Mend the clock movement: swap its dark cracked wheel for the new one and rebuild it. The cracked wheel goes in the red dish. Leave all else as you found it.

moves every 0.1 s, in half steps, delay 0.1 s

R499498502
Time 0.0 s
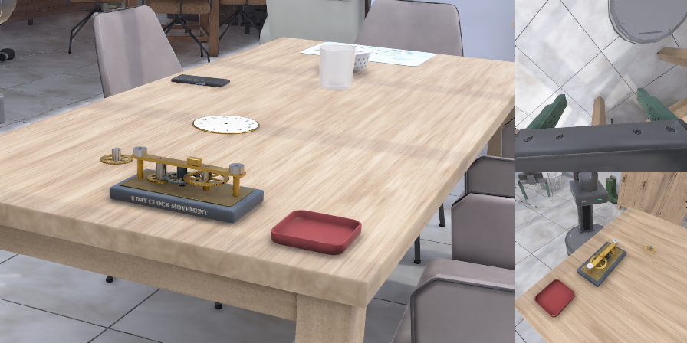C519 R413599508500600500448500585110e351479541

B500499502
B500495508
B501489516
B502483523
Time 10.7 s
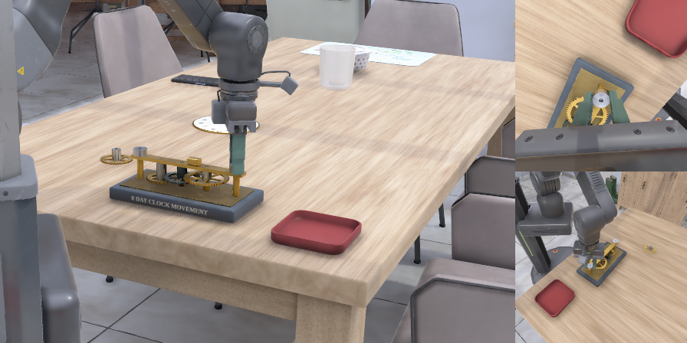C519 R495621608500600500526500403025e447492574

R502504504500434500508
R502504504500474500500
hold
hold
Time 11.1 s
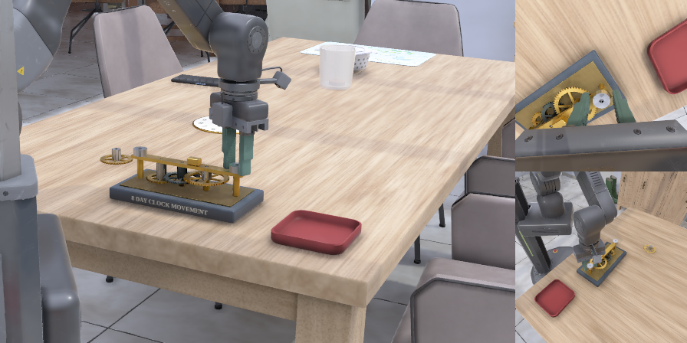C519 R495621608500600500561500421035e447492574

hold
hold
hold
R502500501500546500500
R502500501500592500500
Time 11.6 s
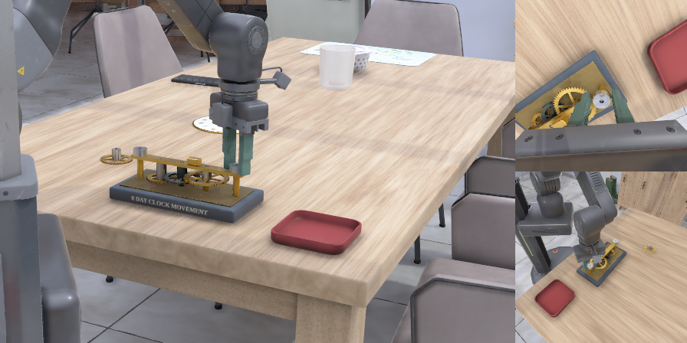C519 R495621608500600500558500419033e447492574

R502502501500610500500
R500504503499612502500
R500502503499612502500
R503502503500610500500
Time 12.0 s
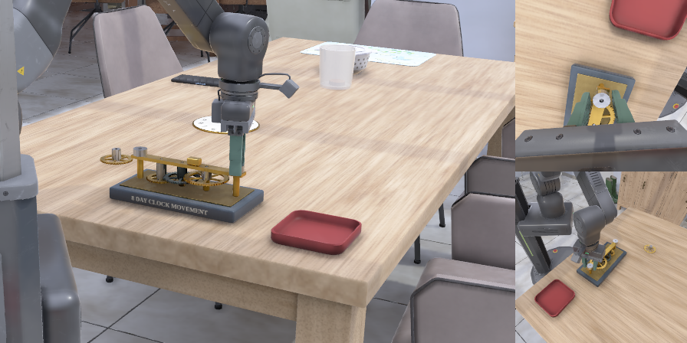C519 R495621608500600500481500402033e447492574

R502502501500610500500
R500502503500610500500
R500502503500610500500
R502502501500612500500
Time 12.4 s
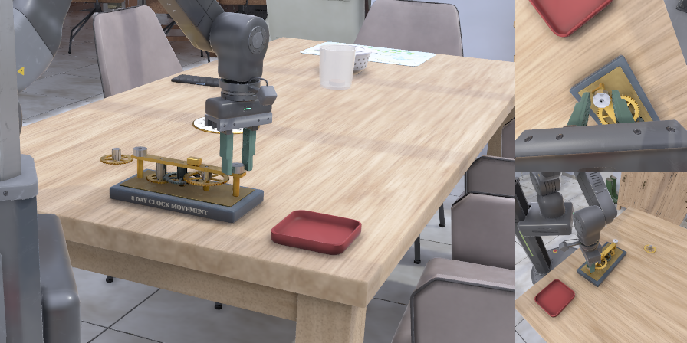C519 R495621608500600500415500448033e447492574

R502502501499612502500
R500502503499610502500
R500502503500610500500
R502502501500612500500
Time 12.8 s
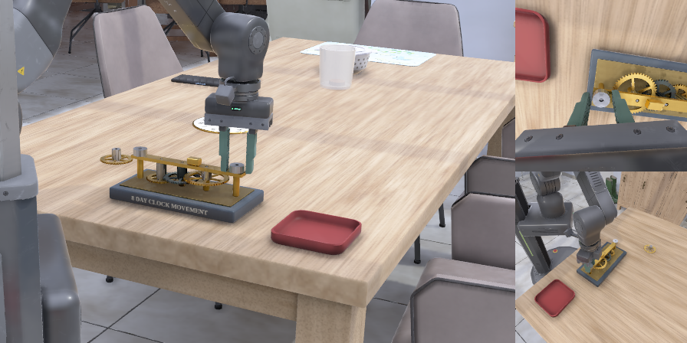C519 R495621608500600500404500528033e447492574

R502502501500612500500
R500502503500610500500
R500502503500610500500
R502502501499610502500
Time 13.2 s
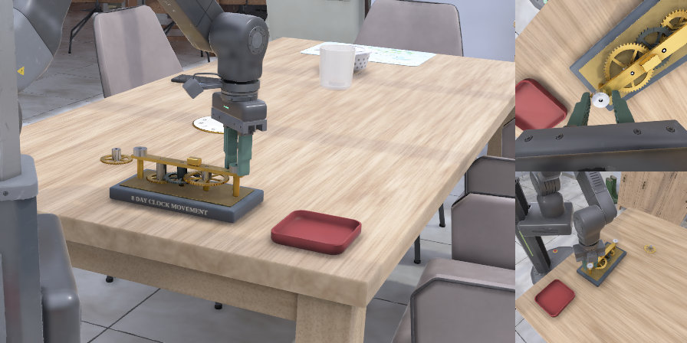C519 R495621608500600500456500590033e447492574

R502502501499610502500
R500502503500612500500
R500502503500612500500
R502502501500610500500
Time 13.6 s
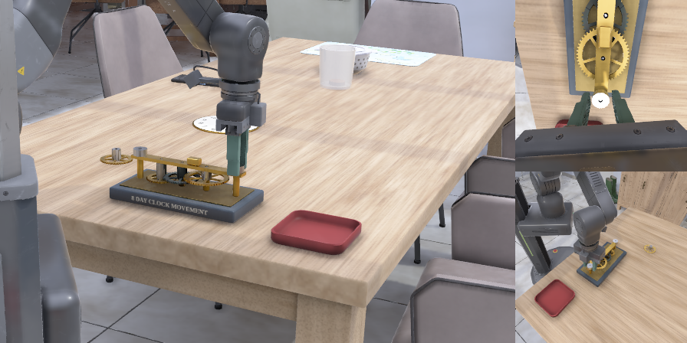C519 R495621608500600500537500593033e447492574

R503502503500610500500
R500502503500612500500
R500502503500612500500
R502502501500610500500
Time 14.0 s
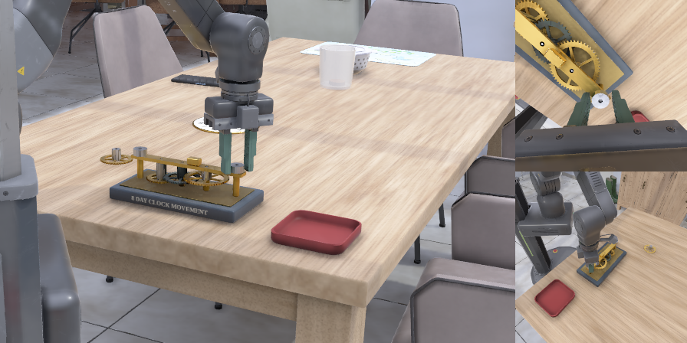C519 R495621608500600500593500536033e447492574

R502502501500610500500
R500502503500604500500
R500500503500564500500
R502500501500522500500
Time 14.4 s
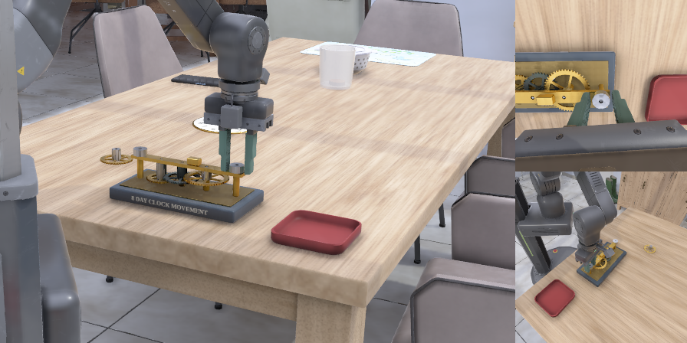C519 R495621608500600500592500461033e447492574

R502502501
R500502503500500500487
R500502503
hold
hold
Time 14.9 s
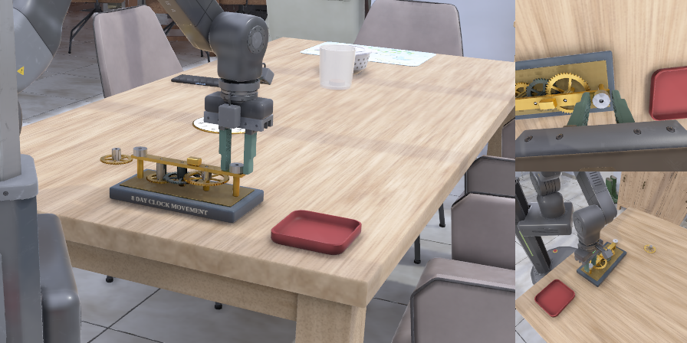C519 R495621608500600501591500457032e447492574

hold
hold
R502502501499492502494
R502502501497454500500
R502502501500414500500
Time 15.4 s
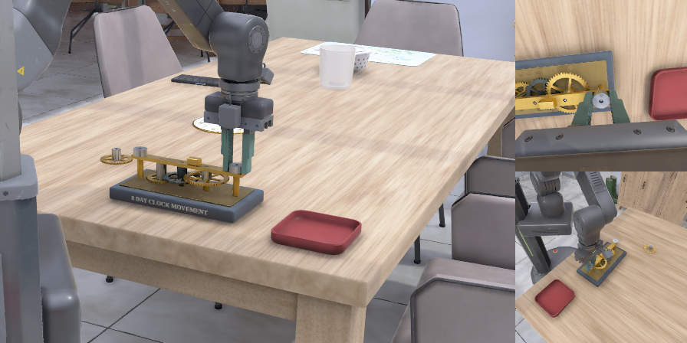C519 R495621608500600500591500460025e447492574

R502502501500394500500
R502502501500390500500
R503502503500388500500
R503502503500388500500
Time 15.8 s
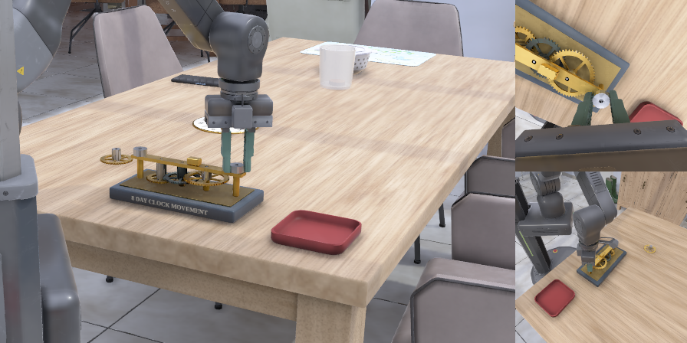C519 R495621608500600500595500530025e447492574

R503502503500390500500
R503502503500390500500
R503502503500388500500
R505502504500388500500
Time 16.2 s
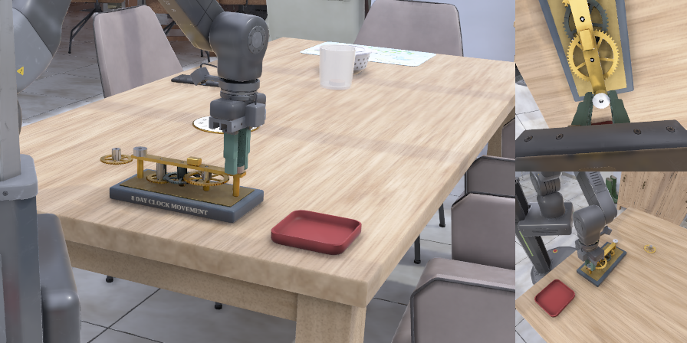C519 R495621608500600500542500591025e447492574

R505502504501388498500
R505502504501390498500
R505502504501390498500
R505502504500388500500
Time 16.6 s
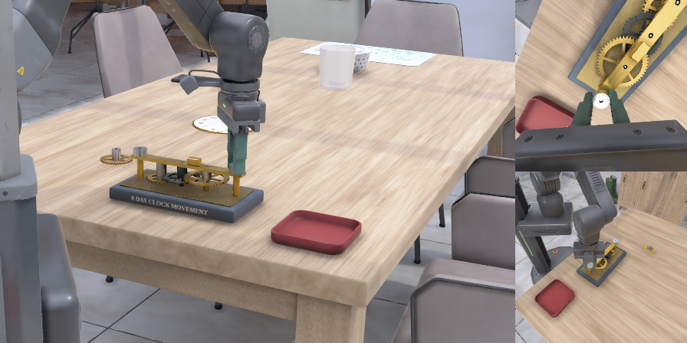C519 R495621608500600500461500592025e447492574

R503502505500388500500
R503502505501390498500
R503502505501390498500
R503502505500388500500
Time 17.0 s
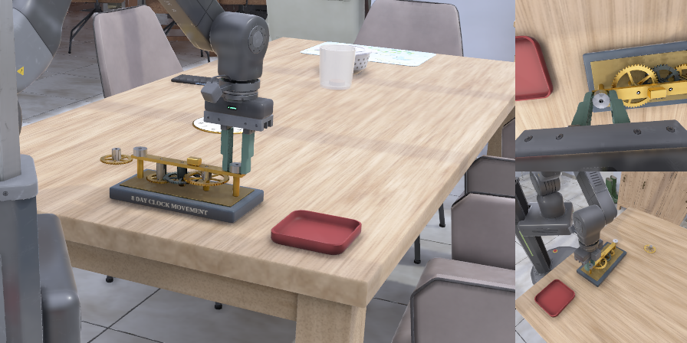C519 R495621608500600500406500534025e447492574

R503502505500388500500
R503502505502388501500
R503502505502390501500
R502502504500390500500
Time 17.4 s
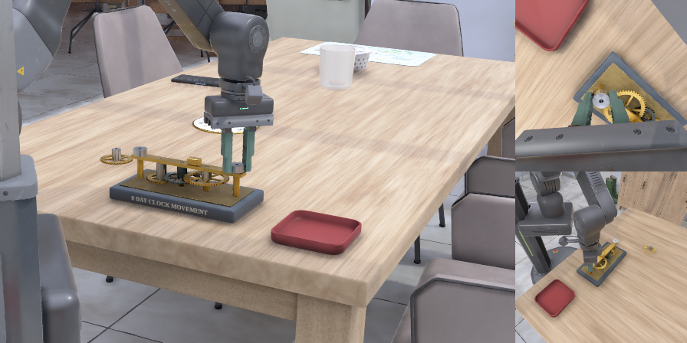C519 R495621608500600499412499453025e447492574

R500502506501388498500
R500502506500388500500
R502502504500390500500
R502502504502390501500
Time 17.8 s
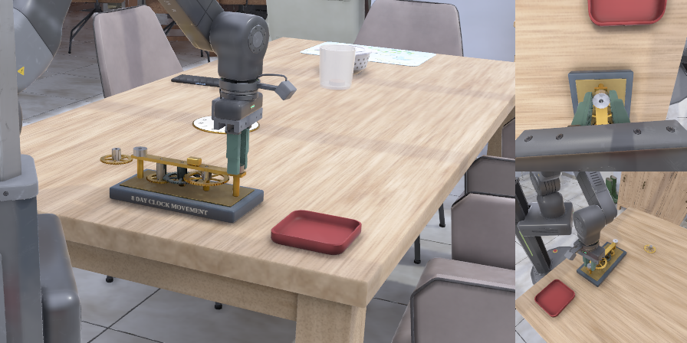C519 R495621608500600499475499403025e447492574

R502502504502388501500
R500502503500396500510
R500502503500434500508
hold
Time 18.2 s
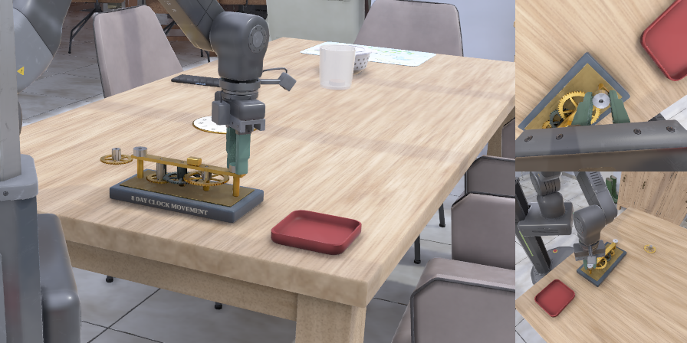C519 R495621608500600500553500415025e447492574

hold
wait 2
R502502501500500500500
hold
hold
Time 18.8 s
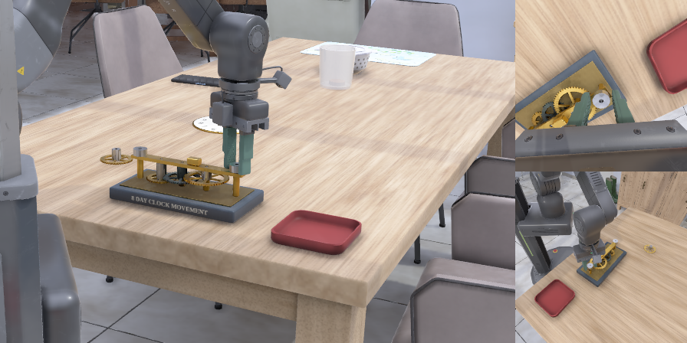C519 R495621608500600500561500421033e447492574

R500502503500546500500
R500502503500592500500
R500502503500610500500
R502502501500610500500
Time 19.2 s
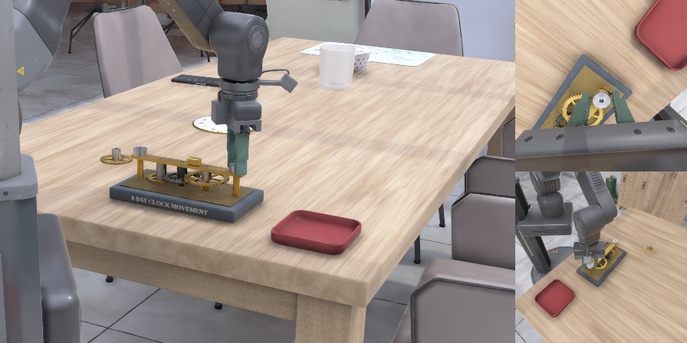C519 R495621608500600500522500402033e447492574

R502502501500610500500
R500502503500612500500
R500502503499612502500
R500502503499610502500
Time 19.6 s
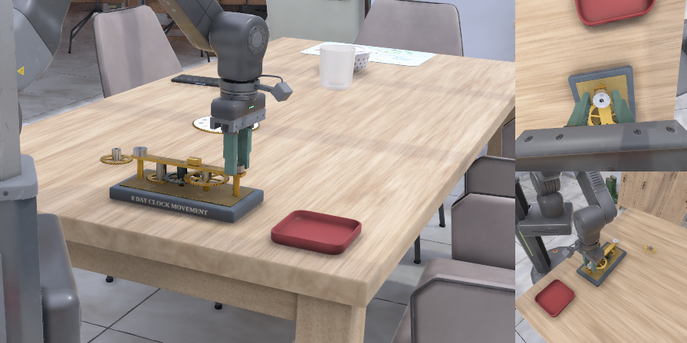C519 R495621608500600500443500418033e447492574

R503502503500610500500
R503502503500610500500
R502502501500612500500
R500502503500612500500
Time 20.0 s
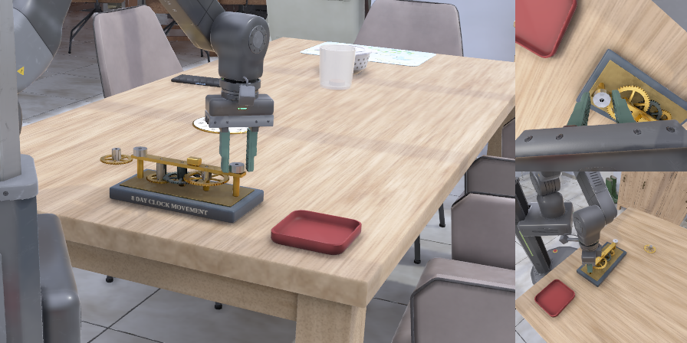C519 R496621608500600500401500486033e447492574

R500502503500610500500
R500502503499610502500
R502502501499612502500
R502502501500612500500
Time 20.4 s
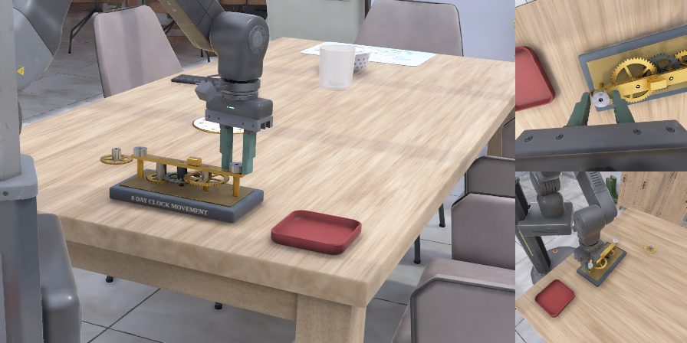C519 R495621608500600500423500564033e447492574

R502502501500610500500
R500502503500610500500
R500502503500610500500
R500502503500610500500
